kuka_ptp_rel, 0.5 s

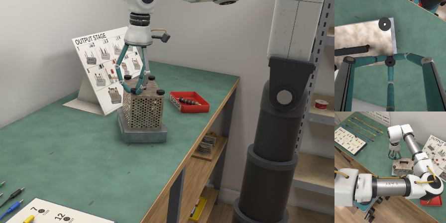R joints 62 51 -75 106 -109 87 149, 445 -182 174, 0 0 -100, 10 99 0, 19, tips 0 -16 198, 14 6 198, -14 10 198. Torso joints 542. Base. Camera 8 906 560, 27 -89 -36, -94 -32 9

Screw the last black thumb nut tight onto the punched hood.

PTP_REL {A1 -0.34, A2 -0.02, A3 0.46, A4 -0.34, A5 0.10, A6 0.11, A7 2.48}
GRIP(25.7)
SET_thumb({thumb_x 0.0, thumb_y -13.4, thumb_z 2.2})
SET_index({index_x 18.1, index_y 5.9, index_z 5.0})
SET_middle({middle_x -19.0, middle_y 8.0, middle_z 5.3})
